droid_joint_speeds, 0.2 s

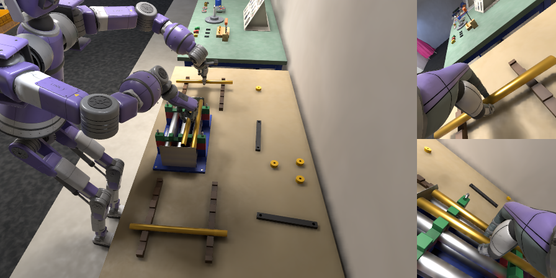R joints 104 24 -96 103 40 -77 85, 532 2 113, 1 0 -100, 100 3 1, 6, tips 16 31 124, 16 59 125, 6 46 62, -10 43 56. L joints 107 47 -111 72 60 -83 126, 553 418 45, 0 0 -100, 0 -100 0, 5, tips 15 -33 124, 15 -61 126, 6 -44 67, -10 -41 58. Torso joints 445. Base. Camera 681 -818 784, -6 73 -68, 100 9 0

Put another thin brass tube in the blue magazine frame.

[-0.02, 0.01, -0.02, 0.01, -0.02, 0.02, 0.01, 0.95, -0.001, -0.067, 0.016, -0.010, 0.063, 0.020, 0.000, 0.000, 0.000, 0.000, 0.000, 0.000, 0.42, 0.23, 0.09, 0.55, 0.05, -0.45, -0.14, 1.00, 0.000, 0.000, 0.000, 0.000, 0.000, 0.000, 0.000, -0.001, -0.007, 0.000, 0.000, 0.000, 0.004, 0.000, 0.000, 0.00]
